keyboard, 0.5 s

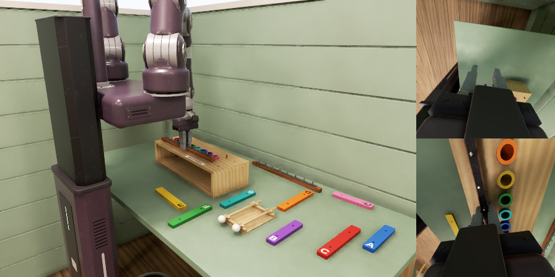R -92 412 1222, -1 100 1, 77 0 64, 15. L -464 282 1429, 0 100 0, 80 0 59, 37. Base. Camera 1298, 0 30 95, 100 0 0

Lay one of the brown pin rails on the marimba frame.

R> f6 x15
